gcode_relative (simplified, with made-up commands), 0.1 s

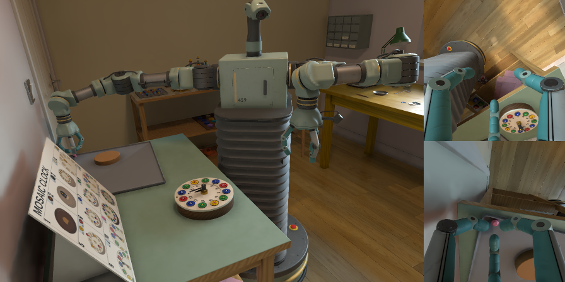R 242 -807 828, 0 0 -100, -28 96 0, 22, tips 0 -19 133, 16 9 133, -16 10 132. L 410 188 948, 0 0 -100, 90 44 0, 80, tips 0 48 147, 42 -24 147, -41 -24 146. Base. Camera 1308 113 1368, -89 -22 -39, -21 97 -6

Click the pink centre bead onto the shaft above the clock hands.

T1 G91 G1 X0.2 Y0.6 Z0.4 A0.0 B0.0 C0.0 S22.5
T2 G91 G1 X0.0 Y0.0 Z0.0 A0.0 B0.0 C0.0 S79.8
